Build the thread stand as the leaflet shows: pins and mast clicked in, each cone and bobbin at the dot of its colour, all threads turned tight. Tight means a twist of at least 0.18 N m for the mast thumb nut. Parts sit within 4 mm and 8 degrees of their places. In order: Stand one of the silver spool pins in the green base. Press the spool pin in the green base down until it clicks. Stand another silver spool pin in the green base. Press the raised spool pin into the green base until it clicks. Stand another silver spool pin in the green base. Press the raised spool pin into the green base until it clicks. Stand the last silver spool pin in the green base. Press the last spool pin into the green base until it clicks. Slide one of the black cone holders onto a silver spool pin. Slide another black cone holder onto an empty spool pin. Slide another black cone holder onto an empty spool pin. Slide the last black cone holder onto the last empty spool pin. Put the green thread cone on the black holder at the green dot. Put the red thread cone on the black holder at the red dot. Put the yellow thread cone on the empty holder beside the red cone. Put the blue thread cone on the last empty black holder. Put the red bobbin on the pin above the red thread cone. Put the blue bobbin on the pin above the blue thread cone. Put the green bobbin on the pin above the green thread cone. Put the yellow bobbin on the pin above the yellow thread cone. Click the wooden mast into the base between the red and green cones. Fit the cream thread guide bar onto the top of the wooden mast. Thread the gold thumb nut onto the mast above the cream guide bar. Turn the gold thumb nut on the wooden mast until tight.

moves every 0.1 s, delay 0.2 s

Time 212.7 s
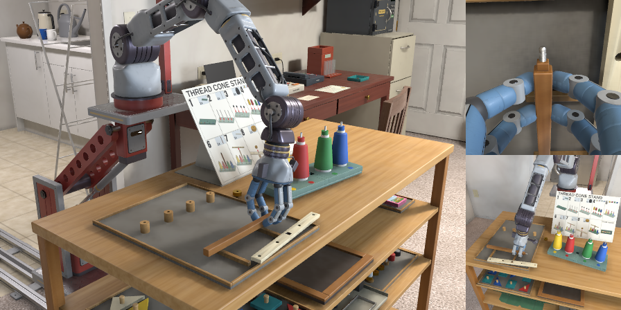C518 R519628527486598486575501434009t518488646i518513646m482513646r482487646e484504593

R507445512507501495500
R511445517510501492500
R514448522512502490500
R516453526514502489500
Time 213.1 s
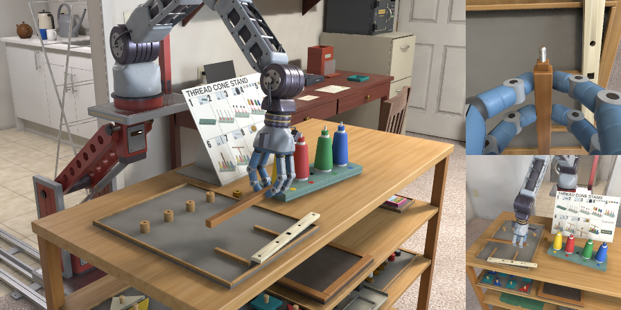C518 R521611529489599489575501434009t518488646i518513646m482513646r482487646e481491598

R518458529515502488500
R518464529516502487500
R519469529516502486500
R519473529516502486500
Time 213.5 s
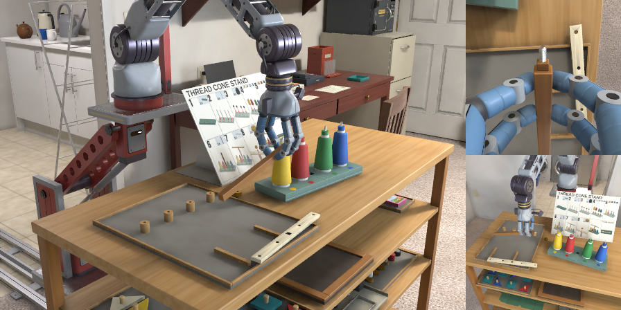C518 R528589540505600507573501432009t518488646i518513646m482513646r482487646e476481603

R518477530516502486500
R518480530516502485500
R518483530516502485500
R519485530515502485500
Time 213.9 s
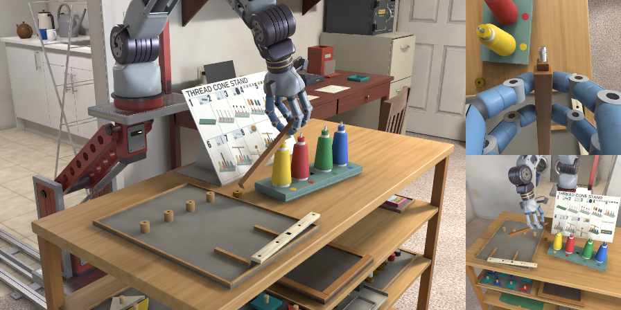C518 R536577552524593527572501430009t518488646i518513646m482513646r482487646e472476605

R519487530515502486500
R518489530515502486500
R518492530516502485500
R519494530515503485500
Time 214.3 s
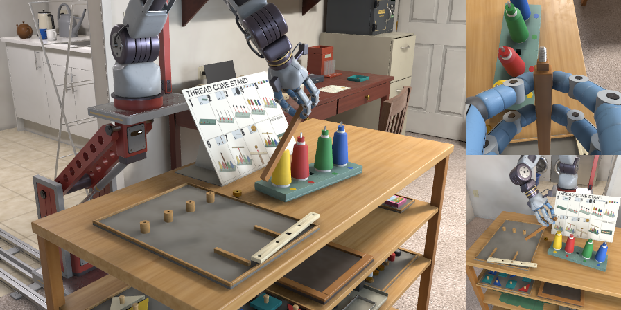C518 R544570565543580543570501428009t518488646i518513646m482513646r482487646e470474606

R519496530515503485500
R519498531515502485500
R518502530515502485500
R519505530514502485500
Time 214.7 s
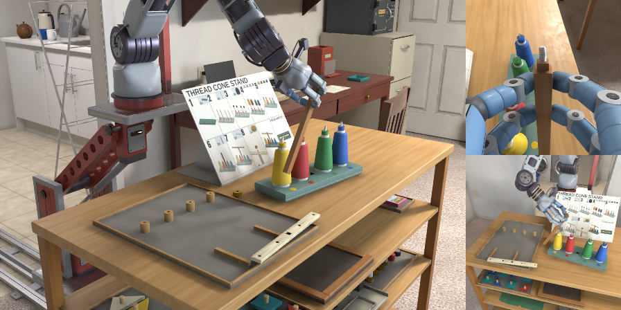C518 R553566577559559555567501426009t518488646i518513646m482513646r482487646e471474606

R518509529513502485500
R516516527512502486500
R513521522510502489500
R508520513506501493500
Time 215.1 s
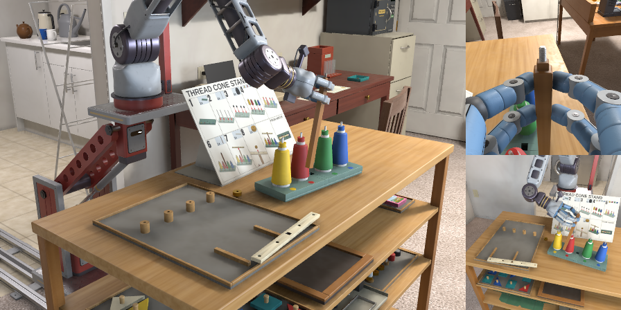C518 R561567589571535562565501424009t518488646i518513646m482513646r482487646e476479604

R503516506503500497500
R500509501
hold
R500500500
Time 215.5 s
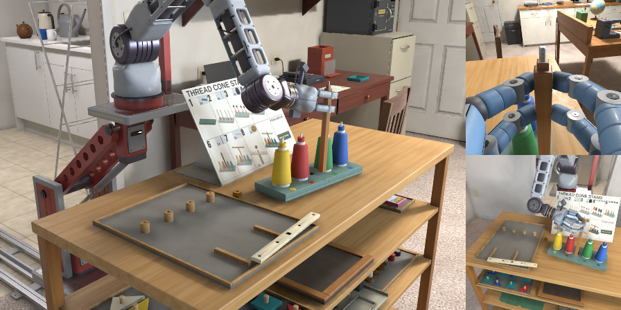C518 R565574595575521563564501423009t518488646i518513646m482513646r482487646e481487601

hold
hold
R500501508499500499500
R498502515499499499500
R494503520500499504500
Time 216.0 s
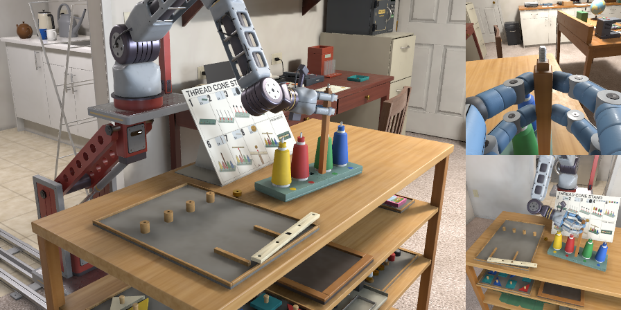C518 R565575595575521563564502423009t518488646i518513646m482513646r482487646e481488601

R492503518501500510500
R502502512501500513500
R514503504500500514500
R521505499500499513500
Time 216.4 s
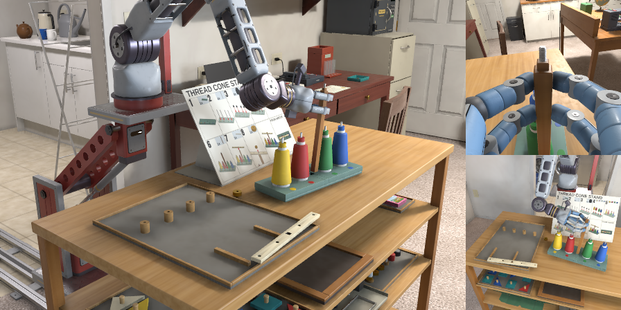C518 R563576602573526564564507424009t518488646i518513646m482513646r482487646e481484604

R519505499501500511500
R513507499501500507500
R505506500
R500507500
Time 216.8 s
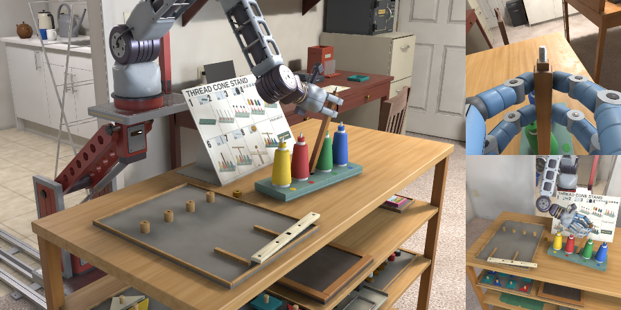C518 R570579602567537564563519424009t518488646i518513646m482513646r482487646e485484607

R499506500
hold
hold
R500502500
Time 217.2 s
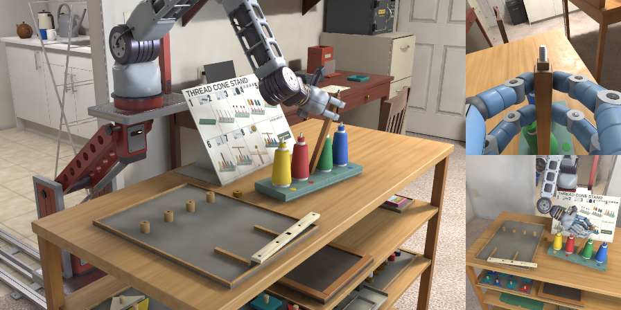C518 R570580602567537565563519424009t518488646i518513646m482512646r482487646e486485607

R501501500
R504500500
R506500500t500526485m500464476
R508500500
R507499500
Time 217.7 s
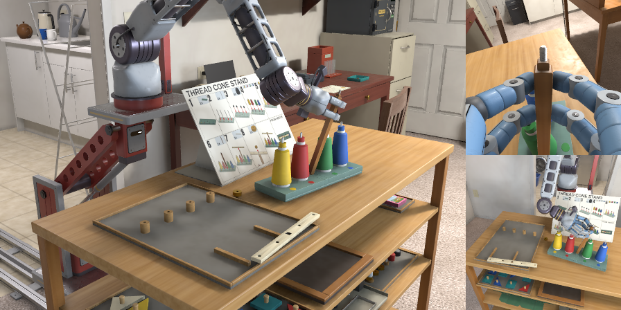C518 R571580602567537565562519424009t518488646i518513646m482512646r482487646e486486607

R505499499
hold
R499500500m500465478
R496501501499500497500
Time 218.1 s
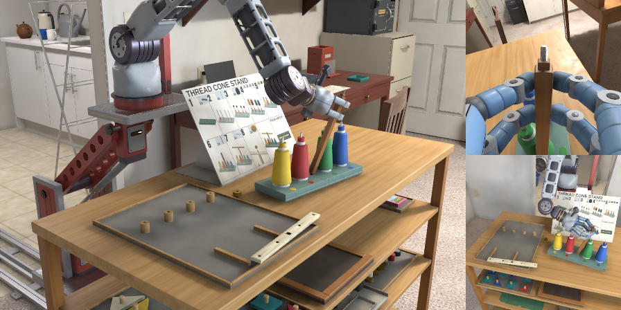C518 R574580602566538565562520424009t518488646i518513646m482512645r482487646e487487607

R489501501499500493500
R482501501499500490500
R476500501499500487500
R474501501499500486500
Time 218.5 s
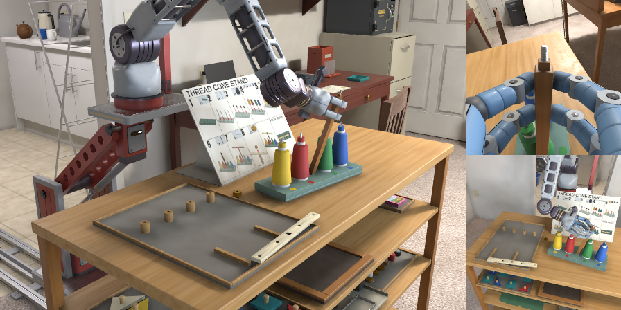C518 R571581602568535564563516424009t519488646i518513646m482512645r482487646e487486607

R473502501499500486500
R475503502499500488500
R484502502499500492500
R494501501
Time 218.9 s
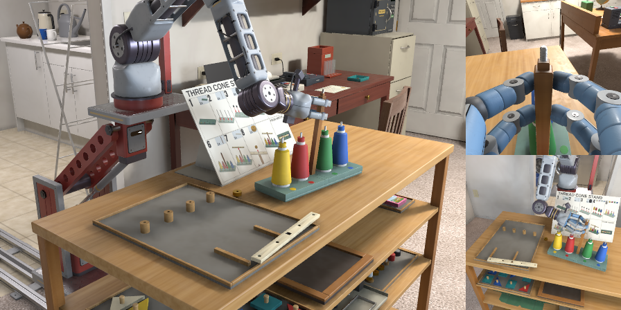C518 R561581603574523563565503424009t519488646i518513646m482512645r482487646e482486603

hold
hold
hold
R499503500
R499505500
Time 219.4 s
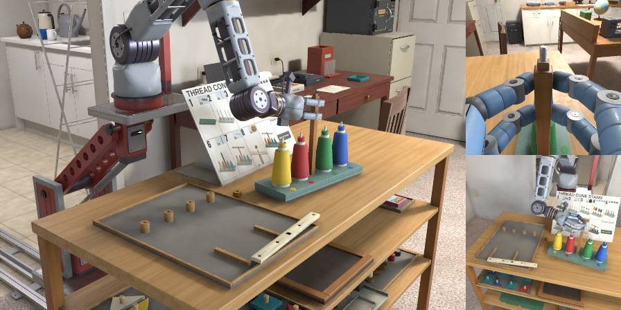C518 R558581604575520563564500424009t518488646i518513646m482512645r482487646e481486602

R499507499
R500506500
R500506500
R500508500500499501500
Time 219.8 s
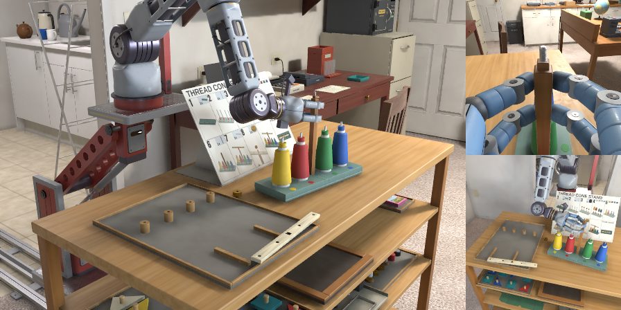C518 R558582603575520563565500424009t519488646i518513646m482512645r482487646e481488601

hold
R500507499500500501500
hold
hold
